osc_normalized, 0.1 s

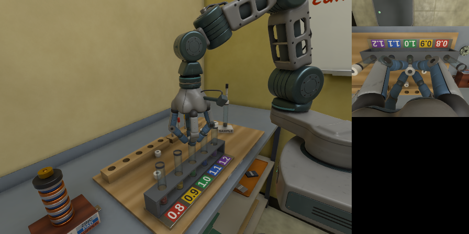R 404 176 164, 0 0 -100, 73 68 1, 21, tips 0 -21 154, 20 0 155, 0 19 154, -20 0 155. Base. Camera 131 575 424, 59 -72 -36, -78 -62 -6

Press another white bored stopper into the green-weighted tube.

[0.002, -0.001, -0.003, 0.000, 0.000, 0.000, 0.70, 0.000, 0.000, 0.000, 0.000, 0.000, 0.000, 0.000, 0.000, 0.000, 0.000, 0.000, 0.000, 0.000, 0.000, 0.000]
